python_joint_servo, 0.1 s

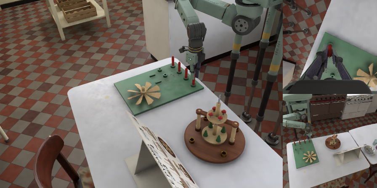R joints 68 104 -85 138 -77 83 138, 546 15 81, 0 -1 -100, 92 38 0, 12. Torso joints 615. Base. Camera 1193 845 846, -30 -71 -64, -89 46 -9
arm.servo_j([1.180, 1.817, -1.486, 2.407, -1.344, 1.450, 2.403])
arm.gripper.move(0.012)
torso.move(0.615)
base.move(0.000, 0.000, 0.000)

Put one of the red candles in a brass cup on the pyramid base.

arm.servo_j([1.167, 1.860, -1.360, 2.372, -1.221, 1.511, 2.404])
arm.gripper.move(0.000)
